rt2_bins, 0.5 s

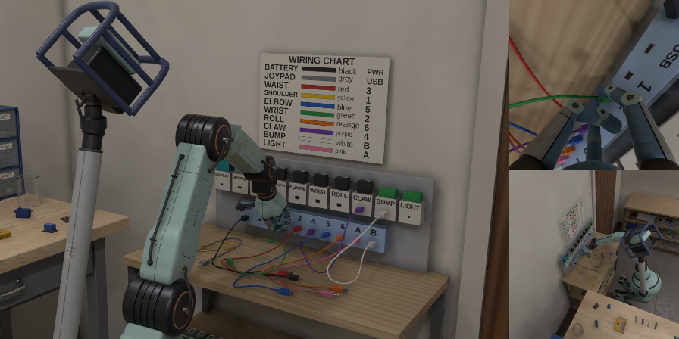R 606 68 72, 52 4 -85, 85 -4 52, 19, tips 0 28 102, 11 6 147, -10 6 147. Base. Camera -942 -800 652, 83 51 -22, 53 -85 1

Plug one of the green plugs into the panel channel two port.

0 135 128 129 128 128 128 222 128 128 127 128 128 128 128 128 128 128 128 128
